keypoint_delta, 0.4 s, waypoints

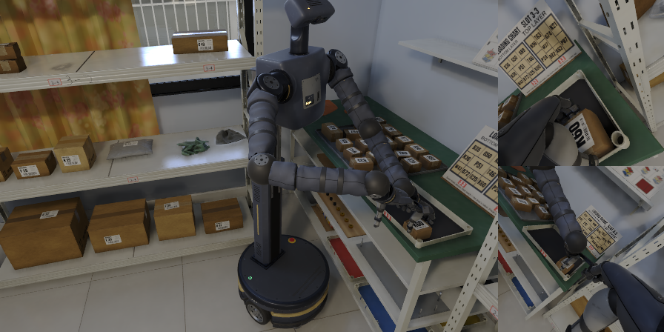R 420 694 815, 11 99 8, 82 -14 55, 96, tips 15 -12 123, 21 106 124, 4 106 125, -13 107 122, -28 104 102. L 626 892 967, 1 100 0, -96 1 -27, 68, tips 15 -4 125, 21 -87 125, 3 -88 125, -12 -87 122, -28 -90 109. Base. Camera 940, -2 52 85, 100 4 0

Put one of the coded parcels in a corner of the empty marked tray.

R500500500t500500500i500500500r500500500l500500500 L500505500495500498504501501t500503500i500497500m500497500r500497500l500497499
